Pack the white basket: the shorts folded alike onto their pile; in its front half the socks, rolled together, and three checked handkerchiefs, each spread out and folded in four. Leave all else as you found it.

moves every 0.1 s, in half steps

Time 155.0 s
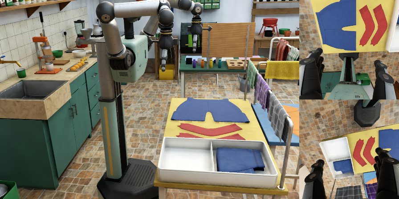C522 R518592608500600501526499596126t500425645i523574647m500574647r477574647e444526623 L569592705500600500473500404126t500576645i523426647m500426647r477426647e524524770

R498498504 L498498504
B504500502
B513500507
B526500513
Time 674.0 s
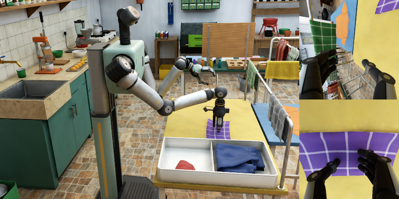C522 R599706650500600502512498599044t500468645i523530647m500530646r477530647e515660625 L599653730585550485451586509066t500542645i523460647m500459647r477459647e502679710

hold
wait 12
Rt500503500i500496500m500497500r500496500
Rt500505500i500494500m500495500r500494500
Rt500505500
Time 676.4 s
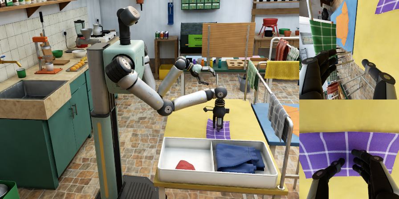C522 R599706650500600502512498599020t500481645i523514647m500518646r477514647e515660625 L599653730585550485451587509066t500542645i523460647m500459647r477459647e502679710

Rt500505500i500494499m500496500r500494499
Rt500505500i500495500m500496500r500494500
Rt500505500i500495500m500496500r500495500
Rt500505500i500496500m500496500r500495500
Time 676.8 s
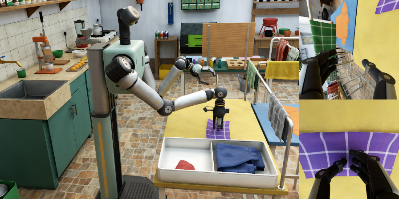C522 R599706650500600502512498599010t500486645i523508647m500514646r477508647e515660625 L599653730585550485451587509066t500542645i523460647m500459647r477459647e502679710

Rt500505500i500496500m500495500
Rt500505500m500495500
R497500500t500505500m500495500
R497502500t500504500m500495500
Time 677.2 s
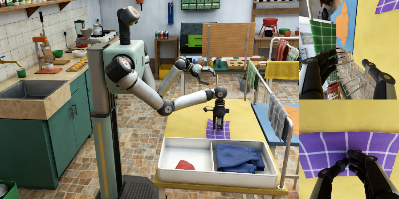C522 R599706650500600502512498599000t500491645i523505647m500508647r477504646e515660626 L599653730585550485451587509066t500542645i523460647m500459647r477459647e502679710

R497504500t500501500i500499500m500499500r500499500
Rt500504498i500497499m500498499r500498499
R499502498i500498499
R499502498t500506497i500497499m500497498r500497499
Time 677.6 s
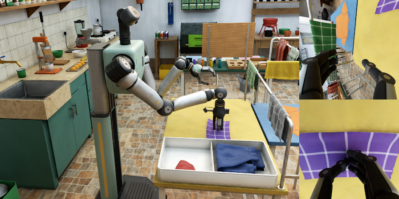C522 R599707650500600502512498599000t500493645i523503646m500508647r477503646e515660626 L599653730585550485451587509066t500542645i523460647m500459647r477459647e502679710

Rt500503499i500499500m500498499r500499500
Rt500502499
Ri500501500
Re494506499
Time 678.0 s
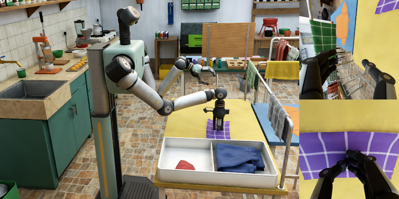C522 R599708650500600502512498599000t500494644i523502646m500508647r477502646e515660626 L599653730585550485451587509066t500542645i523460647m500459647r477459647e502679710

hold
Re490508500
hold
R496500498
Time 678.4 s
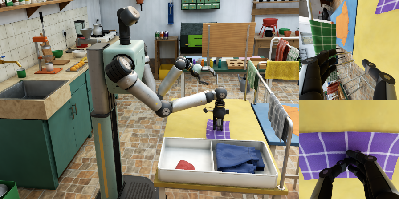C522 R599708650500600502512498599000t500494644i523502646m500508647r477502646e512662626 L599652730585550485451587509066t500542645i523460647m500459647r477459647e502679709

hold
hold
hold
Re505494509
Re509490511
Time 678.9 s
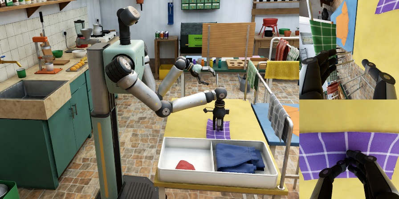C522 R599708650500600503512497599000t500494644i523503646m500508647r477502646e512662626 L599653730585550485451587509066t500542645i523460647m500459647r477459647e502679709

Re513486513
Re522480511
Re527472512
Re526472510
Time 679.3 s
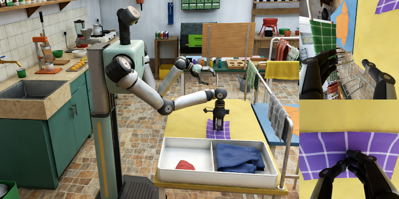C522 R599708650500600503512497599000t500494644i523503646m500508647r477502646e515659626 L599653730585550485451586509066t500542645i523460647m500459647r477459647e502679709

Re525474506
Re505494503
hold
R497498497
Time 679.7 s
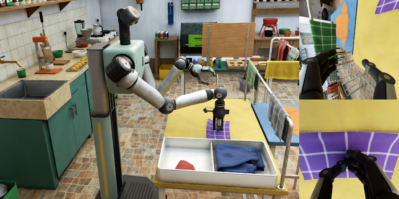C522 R599708650500600502512498599000t500494644i523503646m500508647r477502646e517657627 L599653730585550485451586509066t500542645i523460647m500459647r477459647e502679710

Re503496503
R499500498e501498504 L499498498
R497502500e500500503
R497502500e500500503
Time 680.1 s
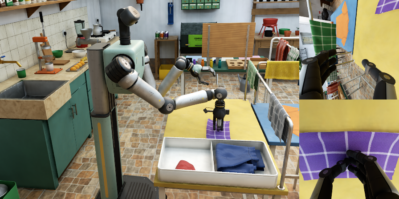C522 R599708650500600502512498599000t500494644i523503646m500508647r477502646e517657627 L599653730585550485451587509066t500542645i523460647m500459647r477459647e502679709

R497502500t500503499i500498500m500497499r500499500e500500503
Rt500506497i500497499m500495498r500497499e500500503
Rt500507497i500496499e500500503
R497502497e500500503
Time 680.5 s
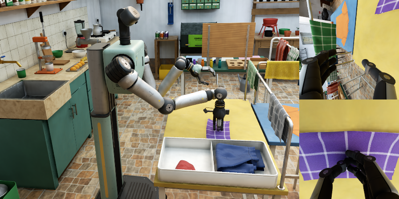C522 R599708650500600503512497599000t500495644i523500645m500508646r477500645e516658627 L599653730585550485451587509066t500542645i523460647m500459647r477459647e502679710

Re500500503
Re500500503
Re500500503
Re500500503
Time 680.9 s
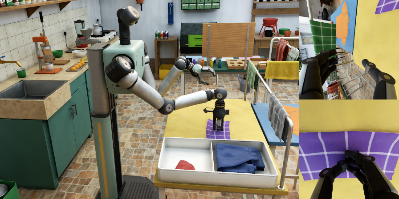C522 R599708650500600503512497599000t500495644i523498645m500508646r477499645e516658627 L599653730585550485451587509066t500542645i523460647m500459647r477459647e502679709

hold
hold
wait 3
R497494500
R496492498
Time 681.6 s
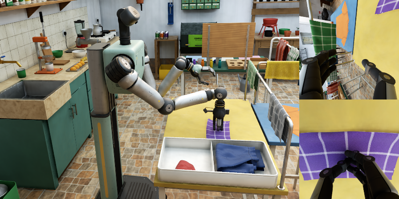C522 R599708650500600503512497599000t500495644i523498645m500509647r477499645e516658627 L599653730585550485451586509066t500542645i523460647m500459647r477459647e502679709

R496488498
R496486498500498500500m500494498
hold
Ri500501500
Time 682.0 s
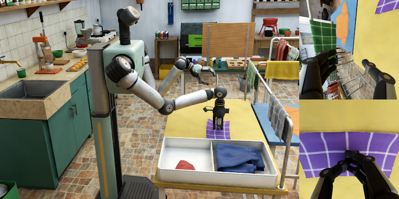C522 R598706650500600502512498599000t500496644i523498645m500509647r477499645e516658626 L599653730585550485451587509066t500542645i523460647m500459647r477459647e502679709

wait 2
R497496500t500503498i500503500m500496498r500503500
Rt500491501i500514502m500506500r500514502
Rt500477501i500523502m500518500r500521502
Rt500476501i500526501m500516500r500524501
